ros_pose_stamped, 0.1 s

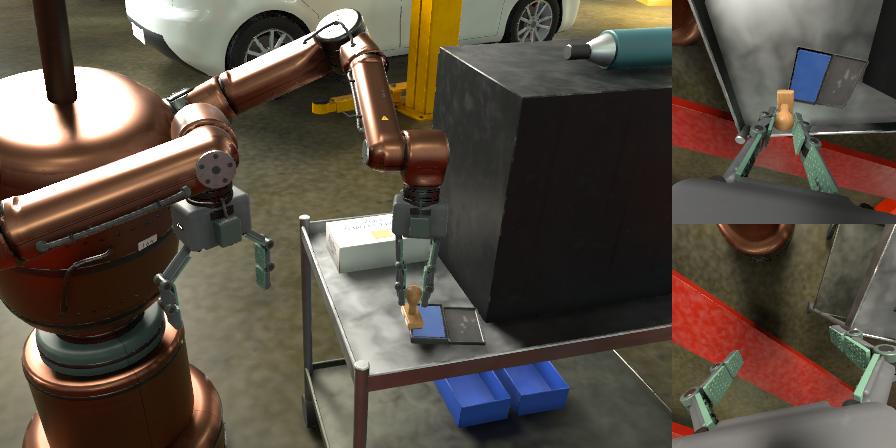R 595 23 224, 0 0 -100, 0 100 0, 138. L 661 381 114, 12 -13 -98, 73 68 0, 28. Camera 1259 -316 775, -66 56 -49, 65 76 0
right_pose: {position: {x: 0.5953, y: 0.0234, z: 0.2242}, orientation: {x: 0.000, y: -1.000, z: 0.000, w: 0.000}}
right_gripper: {position: 0.1380}
left_pose: {position: {x: 0.6611, y: 0.3806, z: 0.1139}, orientation: {x: 0.398, y: 0.913, z: -0.036, w: 0.081}}
left_gripper: {position: 0.0280}

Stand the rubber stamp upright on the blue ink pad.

left_pose: {position: {x: 0.6536, y: 0.4235, z: 0.1051}, orientation: {x: 0.466, y: 0.880, z: -0.042, w: 0.076}}
left_gripper: {position: 0.0002}
